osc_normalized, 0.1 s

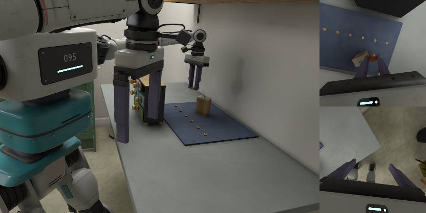R 429 -96 261, 0 0 -100, 0 -100 0, 128. L 337 670 142, 0 -1 -100, -89 46 0, 31. Base. Camera 664 -539 497, -36 86 -36, 91 41 6

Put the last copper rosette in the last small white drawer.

[0.000, 0.000, 0.000, 0.000, 0.000, 0.000, -1.00, 0.112, -0.016, -0.005, 0.003, 0.003, 0.202, 0.66, 0.000, 0.000, 0.000]
